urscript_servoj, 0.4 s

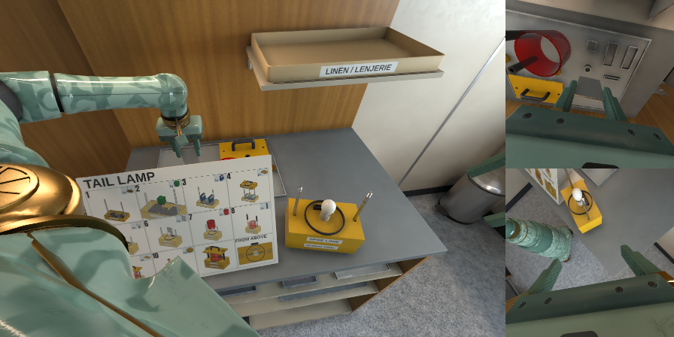R joints 91 24 -80 55 -102 107 70, 571 -121 289, -16 47 -87, 95 31 0, 110. L joints 73 88 -84 104 104 -85 -92, 377 519 165, 9 9 -99, -71 71 0, 48. Torso joints 409. Base. Head 39 46. Camera 106 51 617, 54 44 -72, 63 -78 0
servoj([1.5829, 0.4181, -1.3971, 0.9651, -1.7878, 1.8716, 1.2142]) # right
rq_move(0) # right
servoj([1.2673, 1.5396, -1.4662, 1.8205, 1.8070, -1.4853, -1.6038]) # left
rq_move(145) # left
set_torso([0.409])
set_base([0.000, 0.000, 0.0000])
set_head([0.6803, 0.8022])

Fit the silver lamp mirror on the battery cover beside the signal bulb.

servoj([1.3270, 1.3985, -1.3953, 2.0383, 1.7363, -1.7029, -1.2273]) # left
rq_move(155) # left
set_head([0.6784, 0.8020])
